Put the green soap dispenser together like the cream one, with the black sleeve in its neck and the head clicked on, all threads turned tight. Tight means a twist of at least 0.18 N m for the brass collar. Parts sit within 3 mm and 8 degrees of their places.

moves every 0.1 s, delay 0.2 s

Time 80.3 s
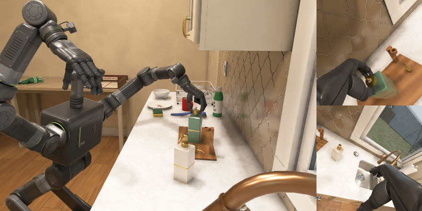C517 R445539415500600500594500465096t515488623i521606624m504606625r487607622l472604602e381554407 L549594532503600499413504550026t516472624i524431625m506433625r490459557l478459551e485567609

L500505502500553501500
L501505502500553500500e520516472
L500505502500553500500e520509459
L500504502500544500500t500486496i499509498m500507498
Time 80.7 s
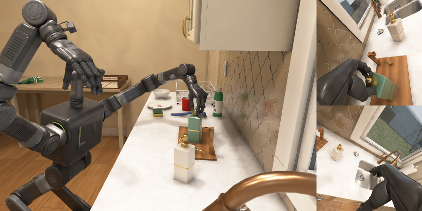C517 R445539415500600500594500465096t515488623i521606624m504606625r487607622l472604602e381554407 L549594532501600497476503597026t515472624i524431625m506432625r490457556l478459551e492576603

L499500502500525501500t500499500i500501500m500501500
L499498502t500501500i500499500m500499500
Lt501501500i500498500m500499500
L499498503t500501500i500498500m500498500
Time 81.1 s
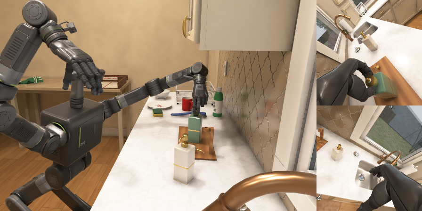C517 R445539415500600500594500465096t515488623i521606624m504606625r487607622l472604602e381554407 L549594531499600497516504599029t515474624i524430626m506431625r490457556l478459551e496577591

Lt500502500i500498500m500498500
L499499501t500506500i500495500m500495500r500501502l500501502
Lm500494500r500502505l500502505
Lr500501504l500501504
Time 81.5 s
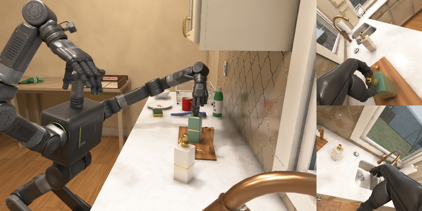C517 R445539416500600500594500465096t515488623i521606624m504606625r487607622l472604602e381554407 L549594532499600497516503599035t515477624i524426626m506427625r490457556l478459551e496576591

L499499501500498499500i500500499m500499500r500502506
L499499501500483499500i500501500m500501500r500501505l501500502
L498499501500465500500
L498498502500453500500r500500502l500500502e481491543
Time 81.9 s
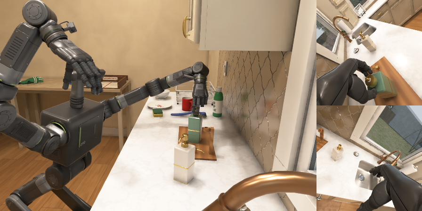C517 R445539415500600500594500465096t515488623i521606624m504606625r487607622l472604602e381554407 L549594532500600497513503599042t515481624i524424625m506424625r490459562l478460555e495576594

L497498501500449500500r500500502l500500502
L497498500499449499500
L498500499499449499500e483479511
L499499498499449500500l500500501
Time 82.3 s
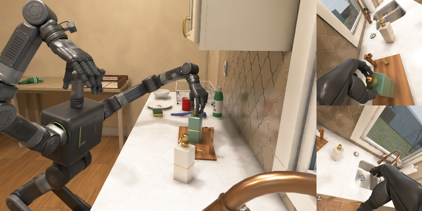C517 R445538416500600500594500465096t515488623i521606624m504606625r487607622l472604602e381554407 L549594532501600498451502587041t515481624i524425626m506425625r490460566l478460558e487572609

L499499499500448500500
L499498499500448500500e492470475
L499498499500447500500l501501501
L499498499500448500500
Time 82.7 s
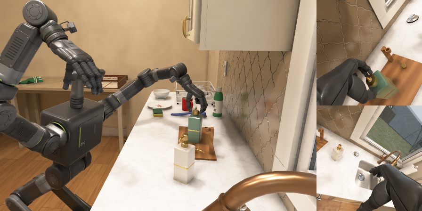C517 R445539415500600500594500465096t515488623i521606624m504606625r487607622l472604602e381554407 L549594532503600499406503534041t515481624i524425626m506425625r490460566l478460559e483561605

L499499499500448500500
L500500500500448500500
L500500500500448500500t500499500i500503499m500501500
L499500500501447500500t500494500i500506499m500507500
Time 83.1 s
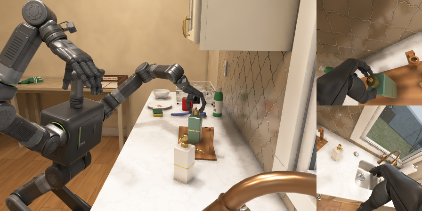C517 R445539415500600500594500465096t515488623i521606624m504606625r487607622l472604602e381554407 L549594532503600501407503463041t515481624i524425626m506425625r490460566l479461560e483554587

L499499499501449500500t500491500i500505500m500510500
L499500500500465500500t500496500i500504500m500505500
L499500501500484500500t501503500i500503500m500505500
Lt501499500i499501500m500501500
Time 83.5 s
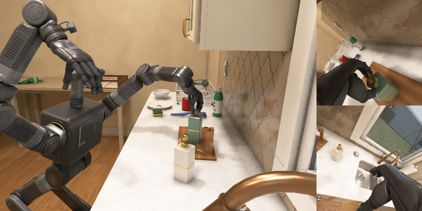C517 R445539415500600500594500465096t515488623i521606624m504606625r487607622l472604602e381554407 L549594531502600504454504411030t514476624i524430625m506432625r490460566l479461560e486556566

Lt502486497i499505499m500506498r500500498l500499498
L499502501t502478495i499508498m500509496r500500497l500500497
L499506500500502501500t501483496i499507498m500507497l501500497
L500506501500517501500t501482495i499509498m500509497r500500497l501500497
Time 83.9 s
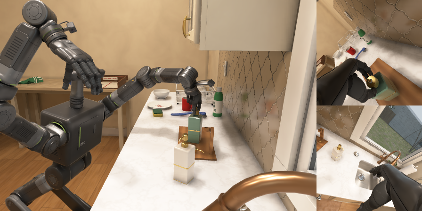C517 R445539416500600500594500465096t515488623i521606624m504606625r487607622l472604602e381554407 L549594531502600504460504408028t515475624i524431625m506434625r490460565l479461559e486557565

L500506502499536501500t501480494i499510498m500510497r500500497e496491541
L500505503499548501500t502477493i498511497m500511496r500500497l500500498e493492555
L499505503499552501500t502475492i498512497m500513495r500500497l500500498e495500557
L499505502500553501500r500500497l500500498e497509557
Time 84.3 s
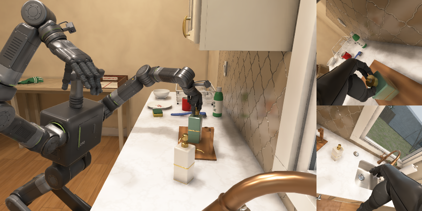C517 R444539415500600500594500465096t515488623i521606624m504606625r487607622l472604602e381554407 L549594531503600503428504431026t516474624i524432625m506434625r490460561l479461555e484554578

L499505502500553500500m500512496l500499498e498515556
L499505502500553500500r500499497l500499498e500521551
L499505502500553501500e501526545
L499505502500553501500e504530536
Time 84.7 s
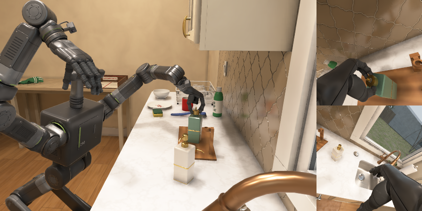C517 R445539415500600500594500465096t515488623i521606624m504606625r487607622l472604602e381554407 L549594532504600501400504496026t516473624i524432625m506434625r490460558l479460553e483559599

L499505502500553501500i498513496m500513495r499499499l500499499e506530527
L499505502500553501500e509530517
L499505502500553501500e513529505
L500505502500553501500t500476492r500498499l500499499e516524492
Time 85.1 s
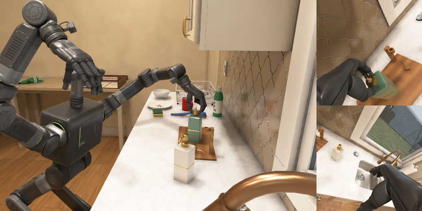C517 R445539415500600500594500465096t515488623i521606624m504606625r487607622l472604602e381554407 L549594532503600499417503556026t516473624i524432625m506434625r490459557l478459552e486569609

L500506502500553501500e518519480
L500506502500553501500e520514467
L500505503500552501500t501479493i499511497m500511496
L500502503500537501500t501491498i499505499m500505499
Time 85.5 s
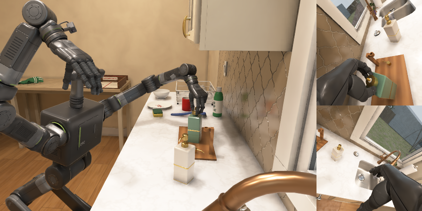C517 R445539415500600500594500465096t515488623i521606624m504606625r487607622l472604602e381554407 L549594532501600497475503597026t515473624i524432625m506434625r490457556l478458551e492576602

L500499502500518500500t501500500i500499500m500501500
L499498503t501501500m500499500
Lt500502500i500498500m500498500
Lt500502500i500498500m500498500
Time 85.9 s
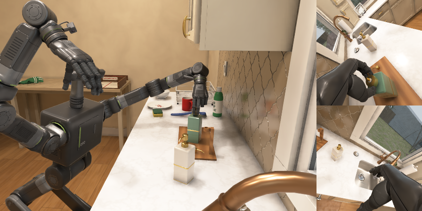C517 R445539415500600500594500465096t515488623i521606624m504606625r487607622l472604602e381554407 L549594531500600497516503599029t515475624i524430625m506433625r490457556l478458550e496577591

Lt500505500i500496500m500496500r500501501l500500501
L499499501i499495500m500494500r500502503l500502504
Lt500504500i499495500m501494500r500502507l500501503
Lm501495500r500500505l500501504
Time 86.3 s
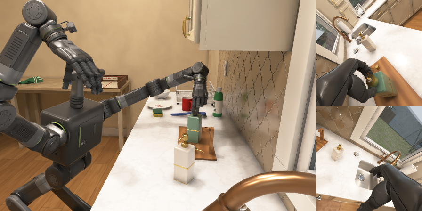C517 R445539416500600500594500465096t515488623i521606624m504606625r487607622l472604602e381554407 L549594532500600497517503599036t515478624i524426625m506428625r490457556l478458551e496577592

Li500501500m500499500r500501503
L498499500m500501500r500500502l501502504
L497499500500491500500r500500502
L497499501500472500500r500500502l501501503
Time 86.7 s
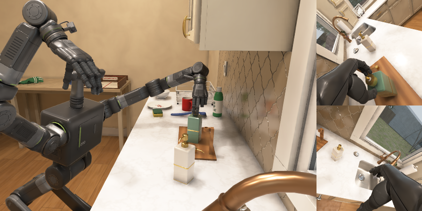C517 R445539416500600500594500465096t515488623i521606624m504606625r487607622l472604602e381554407 L549594532500600497517503599042t515481624i523424625m506424625r490459562l478460556e496577592

L497499502500456500500r500500502e482493545
L497498502499449500500l500500502
L497498500499448500500r500500502
L498499499500447499500r500501501
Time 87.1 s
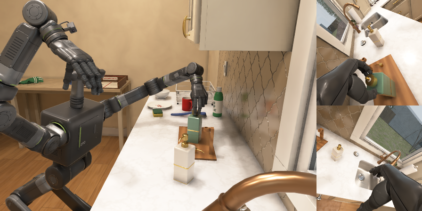C517 R445539416500600500594500465096t515488623i521606624m504606625r487607622l472604602e381554407 L548594532501600498475502597041t515481624i523425625m506425625r490459565l479461559e490575606

L499499499500448499500e485475503
L499499499499448500500
L499499499499448500500
L499499499500448500500e494471470
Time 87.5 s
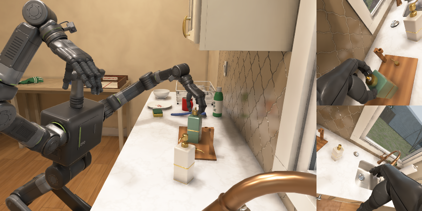C517 R445539416500600500594500465096t515488623i521606624m504606625r487607622l472604602e381554407 L548594532503600499417503556041t515481624i523425625m506425625r490460566l478461560e484566609

L499498499500448500500
L499498499500447500500
L499499499500448500500e501482447
L500499499501448500500
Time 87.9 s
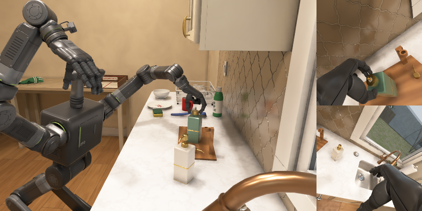C517 R445539415500600500594500465096t515488623i521606624m504606625r487607622l472604602e381554407 L548594532503600500401503487041t515481624i523425625m506425625r490460566l478461560e483556595

L500498500501448500500t500496500i500504500m500505500
L499499500500448500500t500491500i500510500m500510500
L499500500500457500500t500498500i500501500m500501500e506510451
L499501500500476500500t500490498i500504499m500504498r500500498l501499498
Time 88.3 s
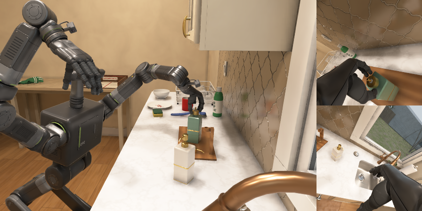C517 R445539415500600500594500465096t515488623i521606624m504606625r487607622l472604602e381554407 L548594531502600503435504424038t515479624i523427625m506427625r490460566l478461560e485554572

Lt502481495i499507498m499506497r500500497
Lt503472492i499513497m499513496r500500497l501500497
L499500503t503475492i499513497r500500497l501500497
L500504502i498514497m500512496r500500497
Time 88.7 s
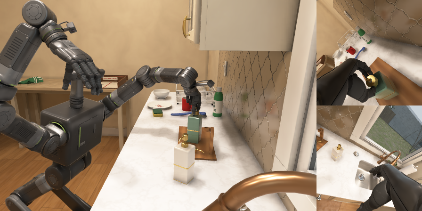C517 R445539415500600500594500465096t515488623i521606624m504606625r487607622l472604602e381554407 L548594531501600504460504408027t515473623i524430625m506431624r490460564l479460558e485556565

L500507501500510500500t502476492r500500497l500500498
L499506502500528500500r500500497l500500498
L499506503500544501500l500500498e494492549
L499506503500552501500r500499497l500499498e493496556
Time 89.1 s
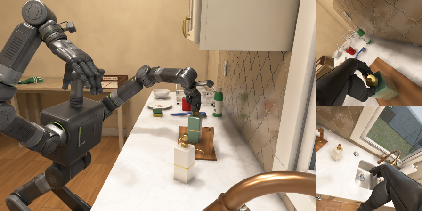C517 R444539415500600500594500465096t515488623i521606624m504606625r487607622l472604602e381554407 L548595531502600504452504412026t516472624i523431625m506433624r490460560l479461555e485555571

L499506503500553501500e495504557
L499506503500553501500e498512556
L499506502500553501500t500476492r499499499l500499498e500520553
L499506502500553501500e502526547
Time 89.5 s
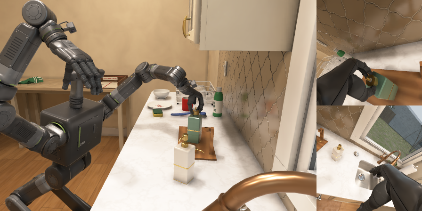C517 R444539415500600500594500465096t515488623i521606624m504606625r487607622l472604602e381554407 L548595531504600501404504471026t516472624i523431625m506433624r490459557l479460553e483555593

L499506502500553501500e504530540
L499506502500553501500r500498499l500499499e506531531
L499506502500553501500e508530521
L499506502500553501500
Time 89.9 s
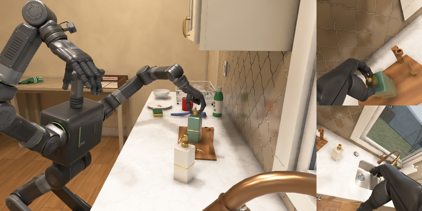C517 R445539415500600500594500465096t515488623i521606624m504606625r487607622l472604602e381554407 L548595532503600499406504533026t515472623i523430625m506432624r490459557l478459551e484565608

L499506502500553500500
L500506502500553500500
L500506502501553501500e520516472
L500506502501553501500e521511459
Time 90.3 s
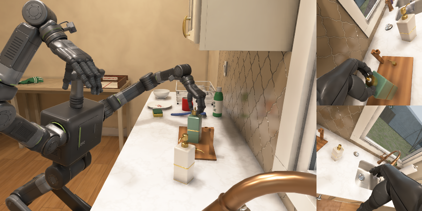C517 R445539415500600500594500465096t515488623i521606624m504606625r487607622l472604602e381554407 L548595532502600497451504587026t514472623i523431625m506432624r490457556l478458551e489575608

L500504501500545500500t501486496i499508498m500506498e517506457
L500501501500525500500t500499500i500501500m500501500
L499499502t500501500i500499500m500499500
L498498503t500501500i500498500m500499500
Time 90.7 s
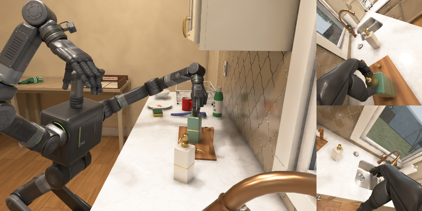C517 R445539415500600500594500465096t515488623i521606624m504606625r487607622l472604602e381554407 L549595532500600496513504599027t514473623i523431625m506432624r490457556l478458551e496577593

Lt500501500i500498500m500498500
Lt500502500i500498500m500498500
Lt500504500i500496500m500496500
hold
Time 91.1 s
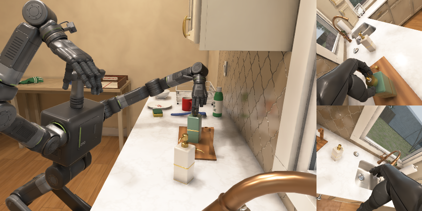C517 R445539416500600500594500465096t515488623i521606624m504606625r487607622l472604602e381554407 L548594532500600497516503599031t514474624i523428625m506429624r490457556l478458551e496577593

Li500498500
Li500501500
Lt500502500m500501500r500501502l500501501
L498499500500498500500
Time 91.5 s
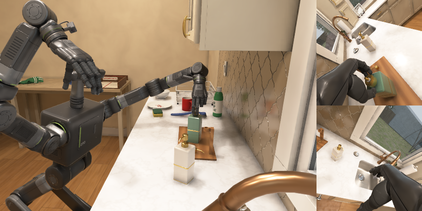C517 R445539416500600500594500465096t515488623i521606624m504606625r487607622l472604602e381554407 L548594532500600497516503599038t514478624i523425625m506426624r490457556l478458551e496577593

L498499500500482500500i500501500
L498499501500463500500l500500501
L498499502500451500500t501501500r500500502l500500502e480491543
L497498501499448499500r500502503l500500503
L497499500499448499500
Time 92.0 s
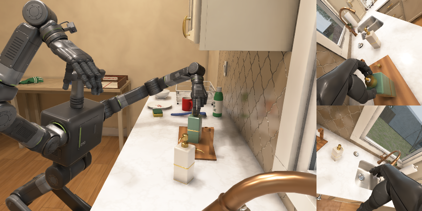C517 R445539416500600500594500465096t515488623i521606624m504606625r487607622l472604602e381554407 L548595532500600498475502597039t514480624i523426625m506426625r490458558l478459552e491576605

L498499499499449499500r500500502e483477509
L499499499500448500500r500500502l501500501
L499499499500448500500m500501500
L499499499500448500500r500500501l501501501e493471474
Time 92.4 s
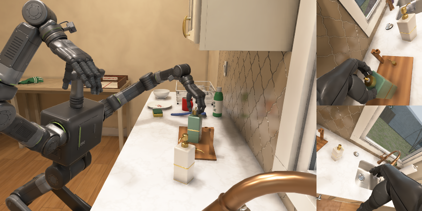C517 R445539416500600500594500465096t515488623i521606624m504606625r487607622l472604602e381554407 L548595532503600498423503563040t515480624i523426625m506426625r490459561l478459555e484567610

L499499499500447500500
L499498499500447499500
L499499499500448499500e499479451
L500499500500448500500
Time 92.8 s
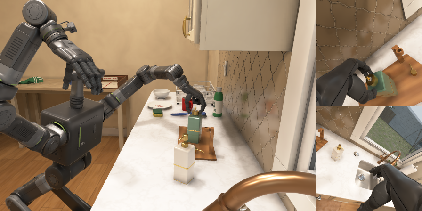C517 R445539416500600500594500465096t515488623i521606624m504606625r487607622l472604602e381554407 L548595532503600501400503496039t515480624i523426625m506426625r490459562l478460556e482556597

L500499500500448500500t500499501i500502500m500501501r500500504l500501504
L500500500500448500500t500494501i500505500m500504501e506502441
L500499499500450500500t500491500
L499499500500467500500t500495500i500505500m500505500r500500501
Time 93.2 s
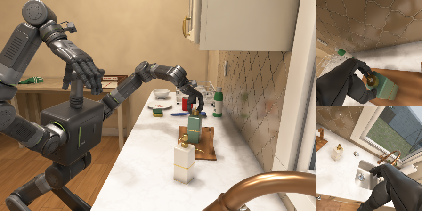C517 R445539415500600500594500465096t515488623i521606624m504606625r487607622l472604602e381554407 L548595532502600503435504424037t515479624i523428625m506428625r490460565l478461559e483553575

L499500501500486500500t500501500i500505500m500506500
Lt502493499i500505499m500504499r500500499l501500499
Lt503484496i499507498m500506497r500500497l501500497
L499503501t503479495i499507498m500505497
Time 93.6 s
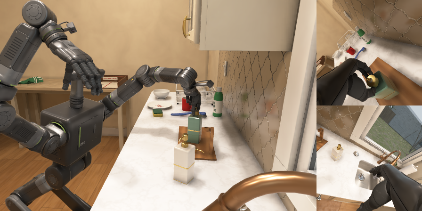C517 R445539415500600500594500465096t515488623i521606624m504606625r487607622l472604602e381554407 L548594531502600504460504408030t514476625i524431626m506433626r490460566l478461560e485555566

L499506501500502500500t503480494i499509497m500505497r500500497
L499506501500518500500t502480494i498511497m500506498r500500497l501500498
L499506502500537501500t503479493i498513496m500508497l501500498e494491541
L499505503500549501500t502477492i498516496m500510497r500500497l500500498e493492553
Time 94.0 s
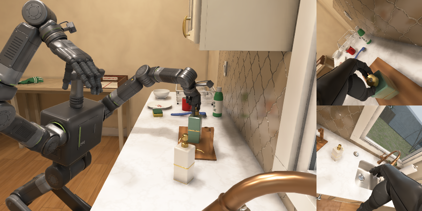C517 R444539415500600500594500465096t515488623i521606624m504606625r487607622l472604602e381554407 L548595531502600504457504410026t515472624i524430625m506434624r490460563l479461557e485555568

L499505502500553501500t502476492r500500497l500500498e494500557
L499505501500553501500l500500498e497509557
L499505501500554501500t502477492r500499497l500499498e499516555
L499505501500553501500e501522551
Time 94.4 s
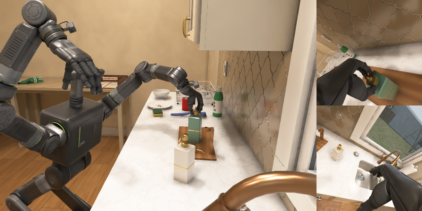C517 R444539416500600500594500465096t515488623i521606624m504606625r487607622l472604602e382554407 L548595532504600502411505454025t515471624i525430625m506434624r490460560l479461554e482554590

L498505501500554501500e503528545
L498505501500554502500i497517496r499499499l500499499e505531536
L498506501500553501500e508532526
L499506501500552501500e511531516
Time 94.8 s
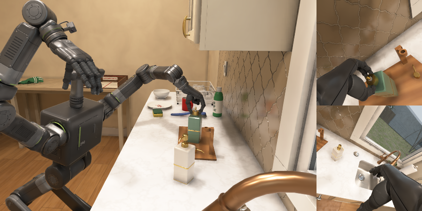C517 R445539416500600500594500465096t515488623i521606624m504606625r487607622l472604602e381554407 L548595532504600500403504525025t515471623i525429625m506434624r490459557l479460552e483563607

L499506501500553501500r500499499l500499499e514528504
L499506501500553501500e517526493
L499506501500553501500e521520479
L499506500501553501500e522515466
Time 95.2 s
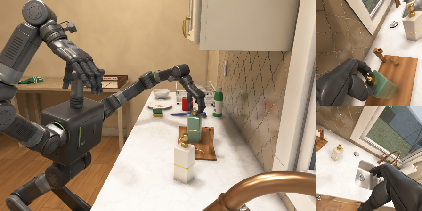C517 R445539416500600500594500465096t515488623i521606624m504606625r487607622l472604602e381554407 L548595532503600497443504582025t515471624i524430625m506434624r490458556l478458551e488573609

L499506500501552501500t502481494i498513497m500507498e522511454
L499503500500535501500t501492498i499505499m500503499e516505462
L499499500500516501500t500501500i500499500m500499500
L498498501i500498500m500498500
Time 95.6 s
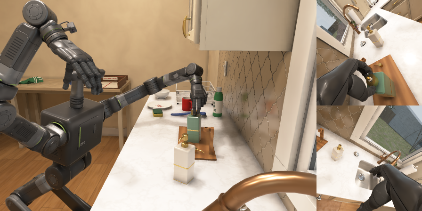C517 R445539415500600500594500465096t515488623i521606624m504606625r487607622l472604602e381554407 L548595532500600496509504599025t514472624i524430625m506434624r490458556l478458551e495577595

Lt500501500i500498500m500497500
Lt500501500i500497500m500497500
Lt500505500i500495500m500495500r500500501l500500501
Lt500507500i500496500m501493501r500500503l501502503
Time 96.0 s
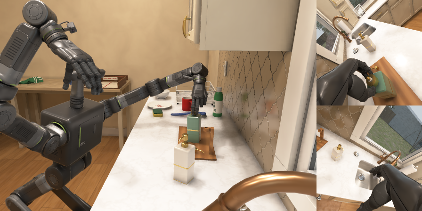C517 R445539416500600500594500465096t515488623i521606624m504606625r487607622l472604602e381554407 L548595532499600497516504599030t514474624i524428625m506432624r490458556l478458551e495577593

Li500499500m501493501r500501503l501503504
Lr500502507l500501503
L500499501m500500501l500501502
L501499501m500502500r500500504l500500502
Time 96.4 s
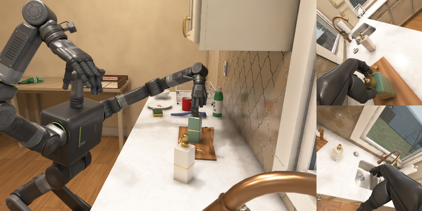C517 R445539415500600500594500465096t515488623i521606624m504606625r487607622l472604602e381554407 L548595532499600497516504599042t514481624i524424625m506424625r490458559l479460554e495577593

L502499500500493500500r500500502
L501499500501474500500r500500502l500500502
L499499501501457499500e482493543
L497499502500449499500l500500502
